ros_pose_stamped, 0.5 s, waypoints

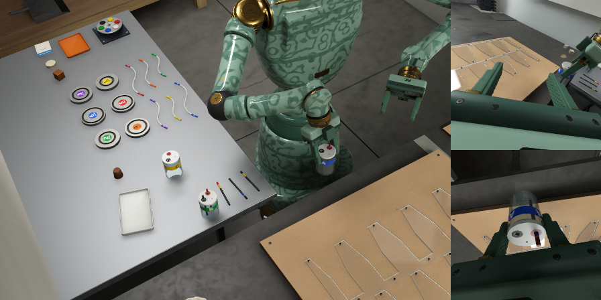R 532 -222 128, 28 6 -96, -16 99 1, 55. L 551 9 204, 64 -74 -20, -75 -66 1, 76. Camera 1481 -888 1468, -62 23 -75, 43 90 -8
right_pose: {position: {x: 0.5319, y: -0.2220, z: 0.1276}, orientation: {x: -0.077, y: 0.986, z: 0.017, w: 0.145}}
right_gripper: {position: 0.0555}
left_pose: {position: {x: 0.5512, y: 0.0091, z: 0.2043}, orientation: {x: 0.708, y: -0.318, z: 0.573, w: 0.264}}
left_gripper: {position: 0.0761}

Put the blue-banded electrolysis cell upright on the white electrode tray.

right_pose: {position: {x: 0.4566, y: -0.3994, z: 0.1189}, orientation: {x: 0.197, y: 0.970, z: -0.023, w: 0.142}}
right_gripper: {position: 0.0456}
left_pose: {position: {x: 0.5510, y: 0.0090, z: 0.2038}, orientation: {x: 0.708, y: -0.318, z: 0.573, w: 0.263}}
